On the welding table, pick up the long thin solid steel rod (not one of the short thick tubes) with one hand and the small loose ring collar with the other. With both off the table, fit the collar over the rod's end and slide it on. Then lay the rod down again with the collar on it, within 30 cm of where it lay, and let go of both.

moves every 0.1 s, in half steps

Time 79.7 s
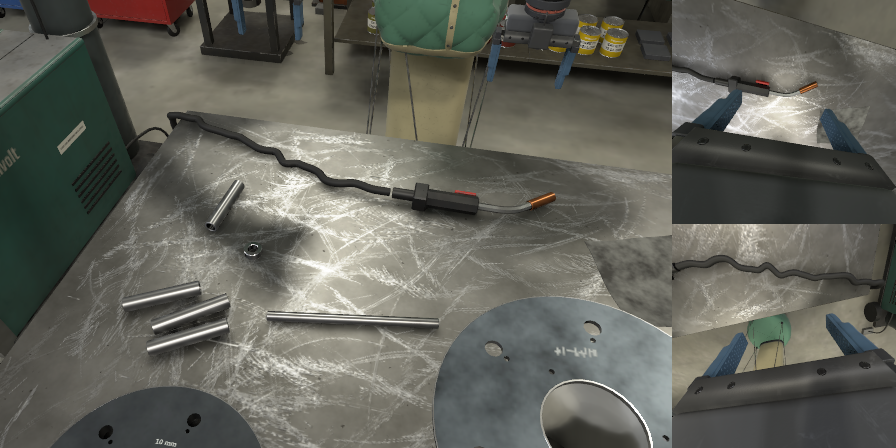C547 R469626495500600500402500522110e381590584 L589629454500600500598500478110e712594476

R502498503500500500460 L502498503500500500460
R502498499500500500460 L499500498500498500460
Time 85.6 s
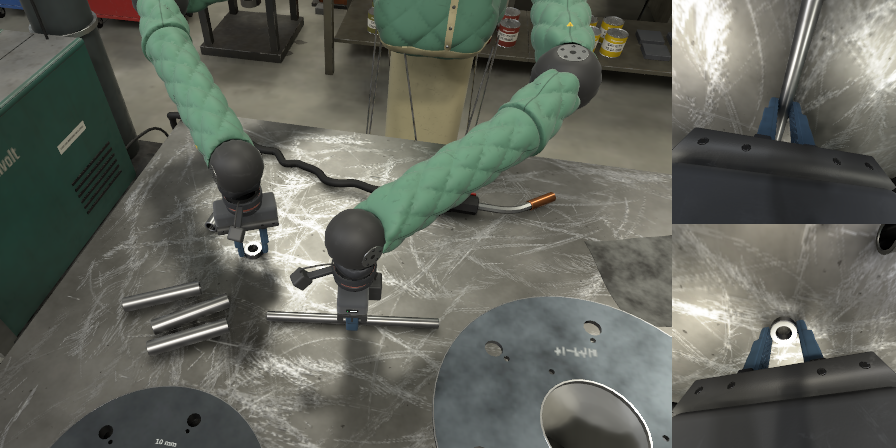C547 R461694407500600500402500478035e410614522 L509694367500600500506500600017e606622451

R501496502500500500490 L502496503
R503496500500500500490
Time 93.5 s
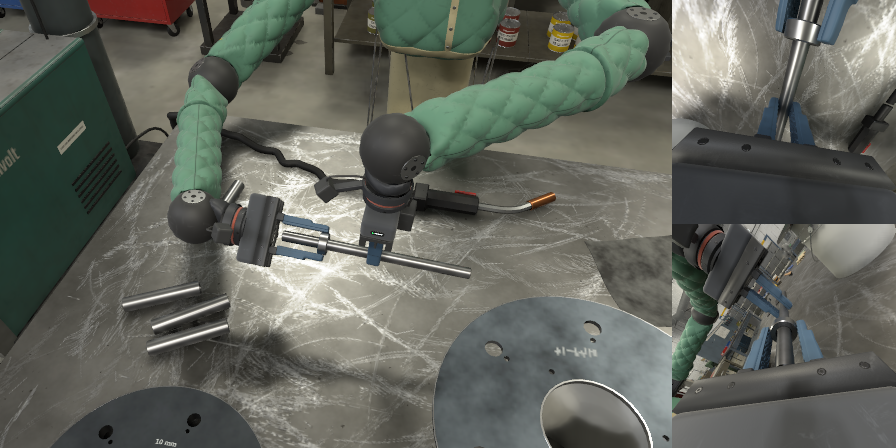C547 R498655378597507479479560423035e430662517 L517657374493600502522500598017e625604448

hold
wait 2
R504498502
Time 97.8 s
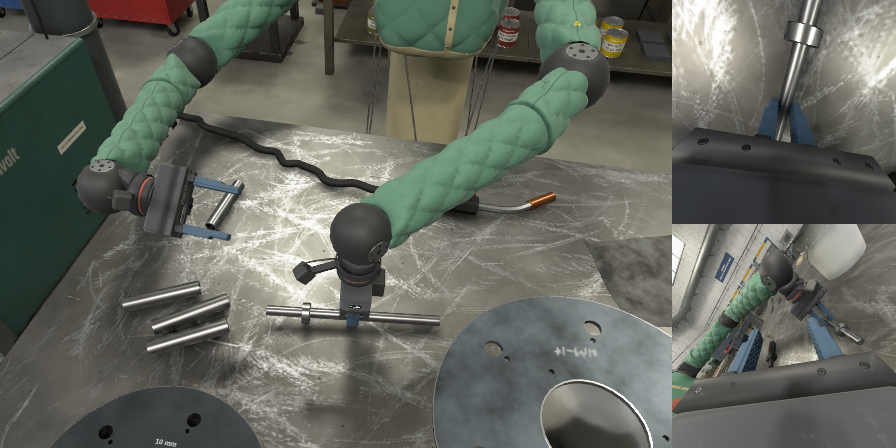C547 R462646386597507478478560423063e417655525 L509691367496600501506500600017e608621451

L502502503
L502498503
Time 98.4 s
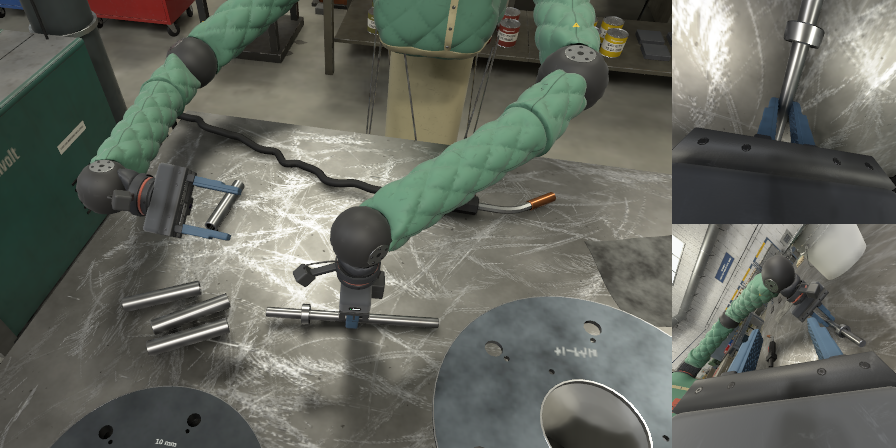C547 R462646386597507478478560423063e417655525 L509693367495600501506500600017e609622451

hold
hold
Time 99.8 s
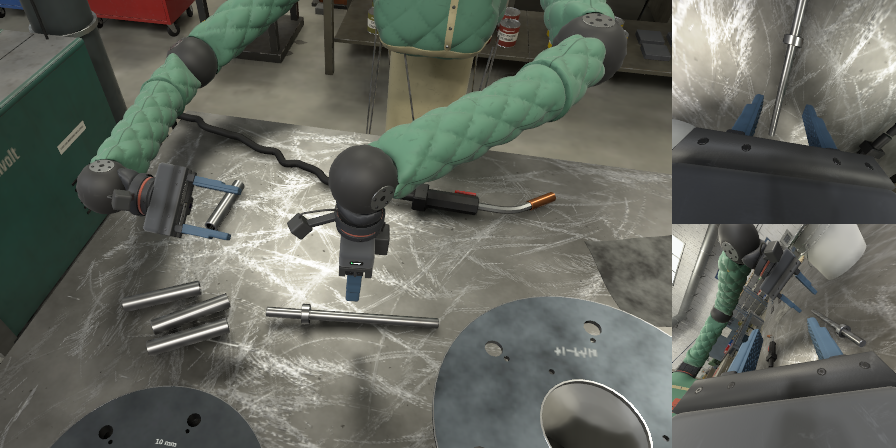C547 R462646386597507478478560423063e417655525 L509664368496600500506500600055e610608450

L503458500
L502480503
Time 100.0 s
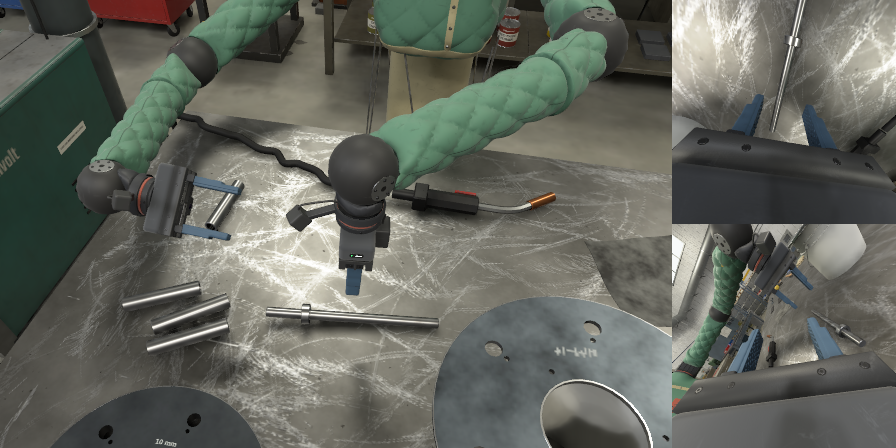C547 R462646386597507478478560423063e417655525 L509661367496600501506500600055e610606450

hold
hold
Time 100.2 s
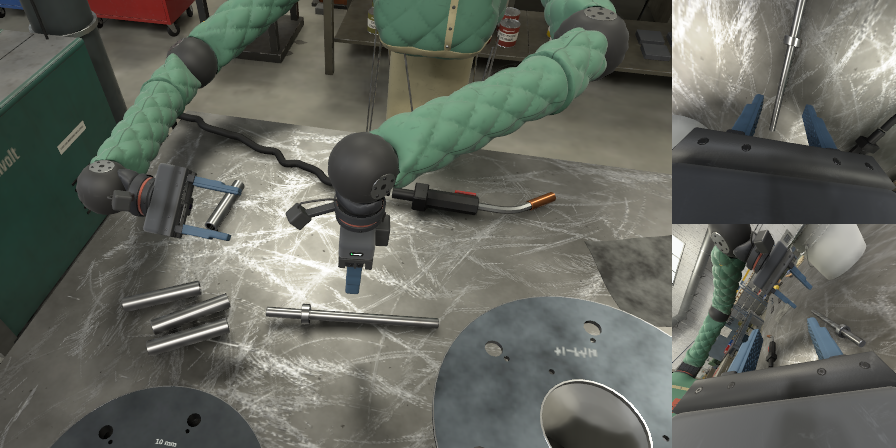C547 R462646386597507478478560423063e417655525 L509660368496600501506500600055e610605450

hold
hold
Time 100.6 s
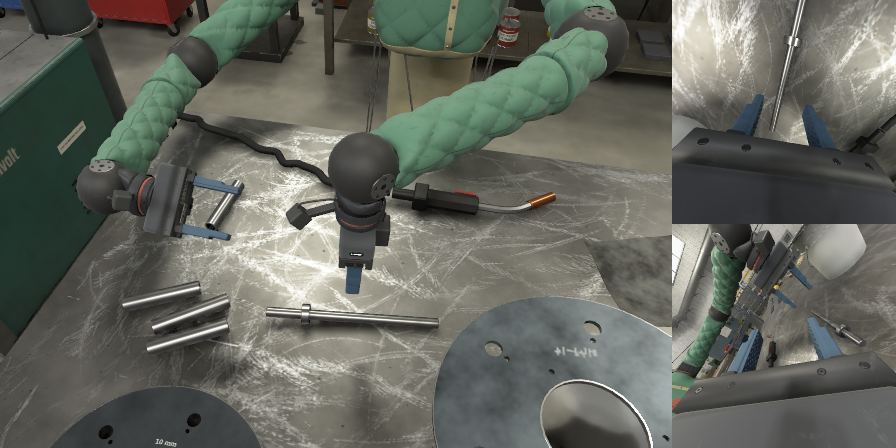C547 R462646386597507478478560423063e417655525 L509660368496600501506500600055e610605450

hold
hold
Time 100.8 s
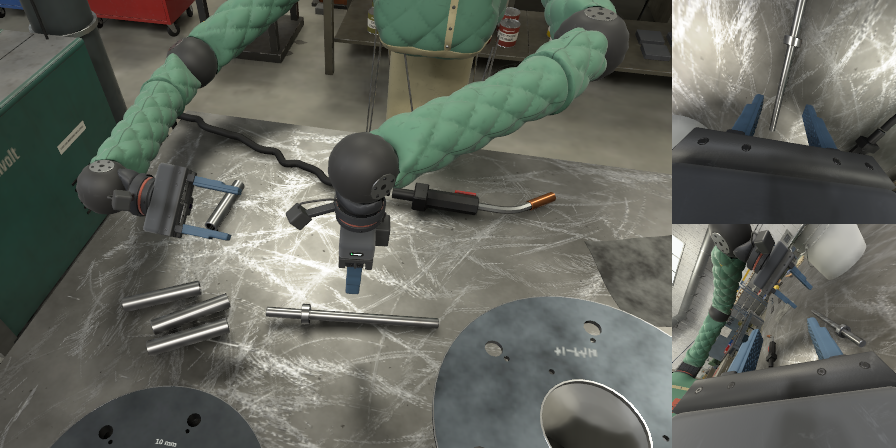C547 R462646386597507478478560423063e417655525 L509660368496600501506500600055e610605450

done
